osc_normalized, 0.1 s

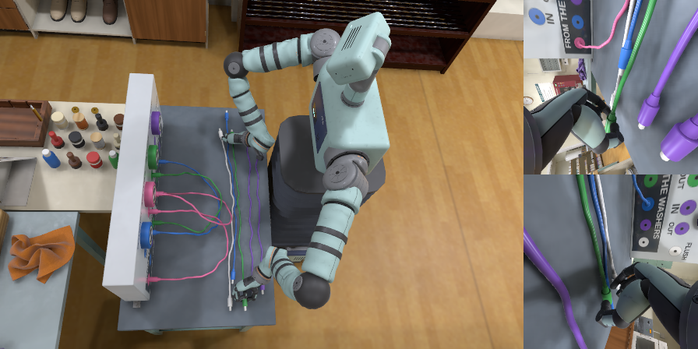R 323 -163 10, 3 -66 -75, 100 4 0, 14, tips 14 21 90, 14 58 92, 6 37 62. L 295 495 28, -3 66 -75, -100 -5 0, 5, tips 14 -26 90, 15 -50 92, 6 -38 53. Base. Camera 413 653 1382, -13 -42 -90, -99 5 12

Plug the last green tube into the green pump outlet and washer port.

[0.000, 0.000, 0.000, 0.000, 0.000, 0.000, 0.65, 0.000, 0.000, 0.000, 0.000, 0.000, 0.000, 0.000, 0.000, 0.000, 0.000, 0.000, 0.000, 0.000, 0.000, 0.000, 1.00, 0.000, 0.000, 0.000, 0.000, 0.000, 0.000, 0.000, 0.000, 0.000, 0.000, 0.000, 0.000]
